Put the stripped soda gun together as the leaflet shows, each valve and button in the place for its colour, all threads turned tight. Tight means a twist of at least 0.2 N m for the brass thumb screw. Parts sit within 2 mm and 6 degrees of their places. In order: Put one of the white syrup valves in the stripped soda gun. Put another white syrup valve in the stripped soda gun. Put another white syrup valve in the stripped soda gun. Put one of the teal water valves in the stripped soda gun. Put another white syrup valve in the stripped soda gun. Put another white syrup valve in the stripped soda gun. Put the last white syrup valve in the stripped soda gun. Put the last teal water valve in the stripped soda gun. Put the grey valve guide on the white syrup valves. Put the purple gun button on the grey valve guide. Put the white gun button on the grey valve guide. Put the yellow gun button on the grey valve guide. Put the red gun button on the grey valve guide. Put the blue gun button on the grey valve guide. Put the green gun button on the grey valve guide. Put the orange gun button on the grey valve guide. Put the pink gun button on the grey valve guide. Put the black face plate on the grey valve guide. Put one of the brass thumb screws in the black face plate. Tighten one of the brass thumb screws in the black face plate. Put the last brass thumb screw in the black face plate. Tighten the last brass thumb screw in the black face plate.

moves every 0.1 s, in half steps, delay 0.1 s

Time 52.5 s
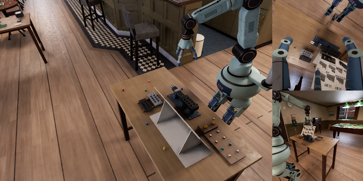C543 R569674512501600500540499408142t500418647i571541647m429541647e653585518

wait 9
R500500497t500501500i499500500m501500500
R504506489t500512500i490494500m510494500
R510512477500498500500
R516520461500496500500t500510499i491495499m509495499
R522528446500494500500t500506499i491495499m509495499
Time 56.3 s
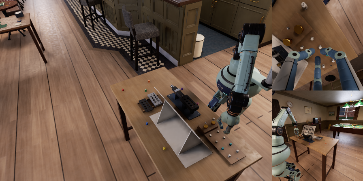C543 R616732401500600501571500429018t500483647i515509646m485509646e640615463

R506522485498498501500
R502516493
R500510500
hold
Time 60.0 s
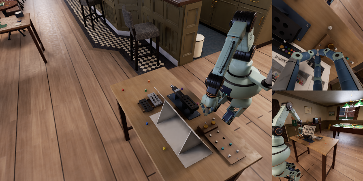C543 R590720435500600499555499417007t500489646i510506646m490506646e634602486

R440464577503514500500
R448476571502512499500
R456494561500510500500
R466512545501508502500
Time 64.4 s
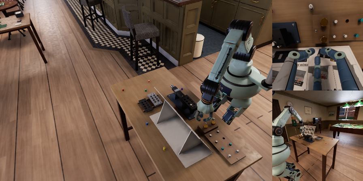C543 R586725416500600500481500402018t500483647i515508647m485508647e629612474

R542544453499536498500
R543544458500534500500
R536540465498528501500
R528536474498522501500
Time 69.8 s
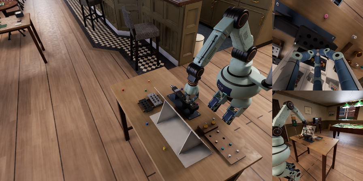C543 R574723458500600500544500410007t500489646i511506646m490506646e627602495

hold
R498506501
R497510502
R497514502
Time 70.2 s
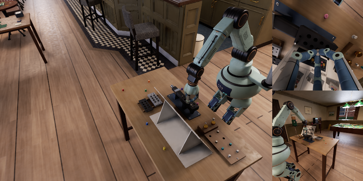C543 R573724458500600500544500410007t500489646i511506646m490506646e627602494

R498514501
R501512502
R500508500
R500504500
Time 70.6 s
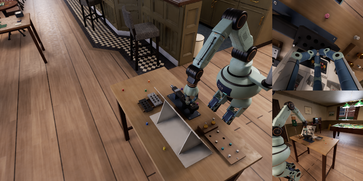C543 R573726458500600500544500410007t500489646i511506646m490506646e626603494

R500502500
hold
hold
Rt500503498i494497497m506498497
Rt500501500i499500500m501500500
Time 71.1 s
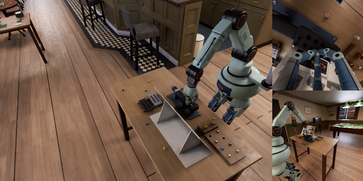C543 R573727458500600500544500410007t500489646i511506646m490506646e625603494

Rt500498500i502501500m498501500
Rt500496500i504502500m497502500
Rm497502500
Ri502501500m497502500
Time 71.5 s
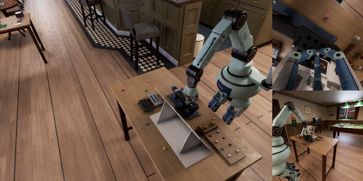C543 R573727458500600500544500410014t500485646i514508646m487507647e625603494

Rt500498500
hold
R500494500
R500482500
R502468493500496500500
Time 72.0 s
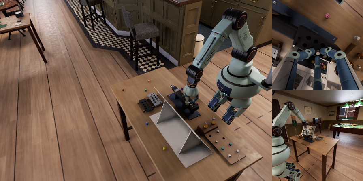C543 R573726458500600500544500410018t500483646i515508647m485509647e626603494

R508456484500490500500
R515462464500482500500
R523480440500472500500
R529498428500466500500
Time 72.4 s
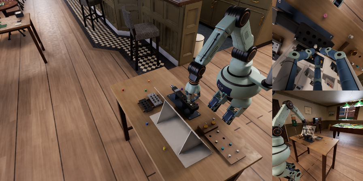C543 R575718452500600500552500415018t500483646i515508647m485509647e630601493

R531502422500464500500
R534504425500466500500
R536508428500466500500
R542516433499466498500
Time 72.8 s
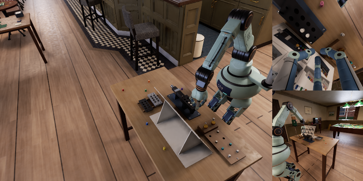C543 R583719436500600501573501431018t500483646i515508647m485509647e632603485

R548522437499466498500
R551528442500466500500
R556532448498464501500
R558536454497464500500
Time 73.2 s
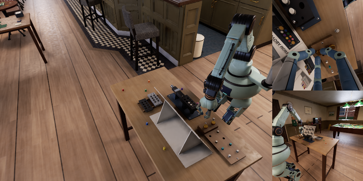C543 R593724423500600501588501453018t500483646i515508647m485509647e634607477

R557540460499466498500
R554540465500468500500
R550536470500472500500
R542532473499476498500
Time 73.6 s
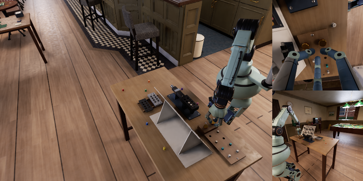C543 R605732415500600500597501476018t500483646i515508647m485509647e636610470

R530528483499482498500
R517524490500488500500
R506518495
R502512499498498501500
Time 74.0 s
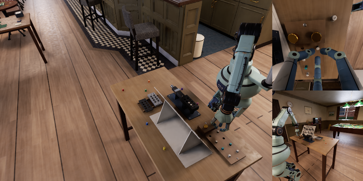C543 R611738411500600501599500488018t500483646i515508647m485509647e637613467

R500506500
hold
hold
R500508500
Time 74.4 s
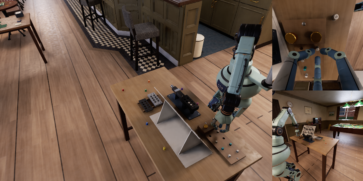C543 R611739411499600500599501488018t500483646i515508647m485509647e637613467

R500520500
R498526501502500499500
R498526501
R500520500
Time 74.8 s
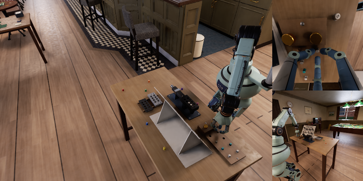C543 R611743411500600500599500488018t500483646i515508647m485509647e636616464

R500512500
R500506500
hold
hold
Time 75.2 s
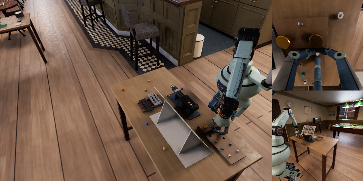C543 R611745411500600500599500488018t500483646i515508647m485509647e635617464

hold
Rt500504501i496498500m505497500
hold
Rt500505500i496498500m505497500
Rt500506500i495498500m505497500
Rt500502499i499499499m502499499
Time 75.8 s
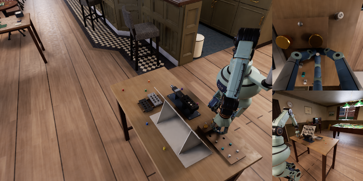C543 R611745411500600500599500488010t500487647i511506647m489506647e635617464

Rt500504498i495497497m506496496
Rt500507495i491494494m510494493
Rt500509495i488494493m512493493
R500492500
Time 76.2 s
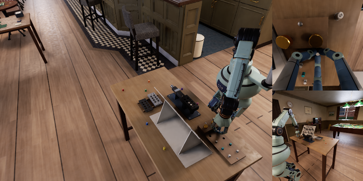C543 R611745411500600500599500488007t500488646i511506646m491506646e635617464

R500480500
R497462502499504498500i489494494
R490448507499510498500
R474438519500520500500
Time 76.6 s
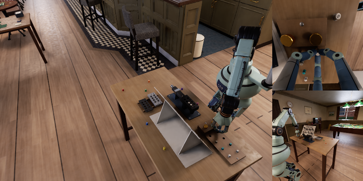C543 R610740412500600500599500486007t500489646i510506646m491506646e636613467

R454436532500528500500
R440438543500534500500
R433438548500536500500
R433440550502536499500
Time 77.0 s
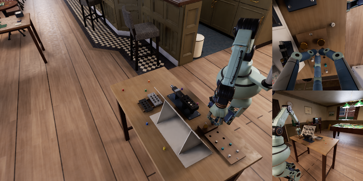C543 R600726419500600499594500465007t500489646i510506646m491506646e635606477

R435446556503536500500
R436454565501536502500
R439462573500536500500
R447472582502536499500
